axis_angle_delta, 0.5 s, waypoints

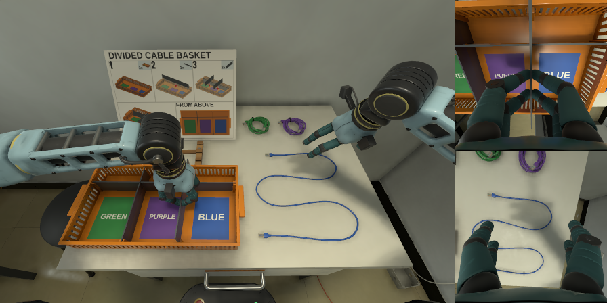R 466 -278 927, 33 -4 -94, 16 -98 9, 112, tips 19 -66 131, 19 66 131, -19 66 131, -19 -66 131. L 354 114 856, 3 2 -100, -3 -100 -2, 0, tips 19 6 130, 19 -6 130, -19 -5 130, -19 7 130. Base. Head 0 52. Camera 129 -1 1321, 62 0 -79, 0 -100 0

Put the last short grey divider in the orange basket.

right position: 0.0 0.0 0.0; rotation: 0.12 -0.97 -0.23 0.4; thumb: 0.0 0.0 0.0; index: 0.0 0.0 0.0; middle: 0.0 0.0 0.0; ring: 0.0 0.0 0.0
left position: 0.2 0.1 -0.5; rotation: 0.01 0.69 0.73 0.5; thumb: 0.0 -2.5 -1.5; index: 0.0 3.5 -2.7; middle: 0.0 3.4 -2.6; ring: 0.0 -3.2 -2.4
base: 0.0 0.0 0.0
head: -0.1 0.0
